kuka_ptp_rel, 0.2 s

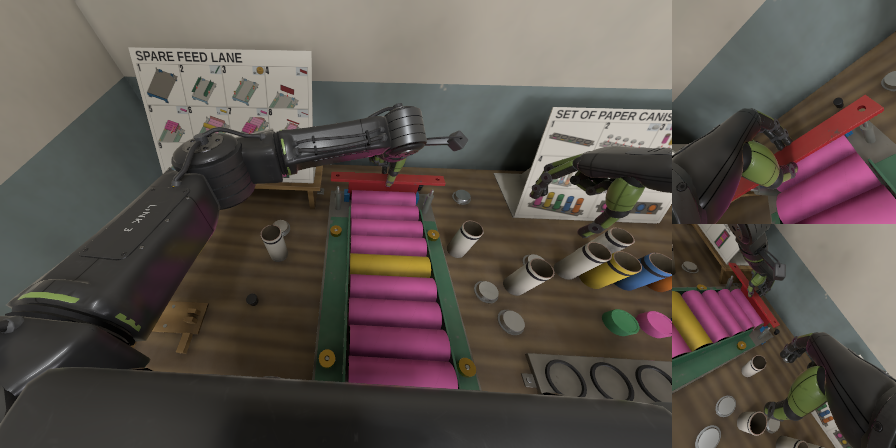R joints 126 97 -105 127 95 -72 8, 363 -351 292, 0 0 -100, 91 41 0, 70, tips 15 4 124, 24 89 125, 6 90 125, -10 40 66, -21 39 59. L joints 81 -2 -85 74 44 -82 76, 557 -107 167, 0 0 -100, -100 1 0, 25, tips 15 -26 124, 23 -66 126, 7 -66 125, -10 -42 56, -22 -41 51. Torso joints 468. Base. Head 3 55. Camera 96 0 606, 57 3 -82, 5 -100 0

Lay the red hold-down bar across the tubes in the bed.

R: GRIP(70.7)
L: PTP_REL {A1 -0.98, A2 -0.11, A3 -0.55, A4 -0.57, A5 -0.87, A6 0.78, A7 0.19}
L: GRIP(9.7)
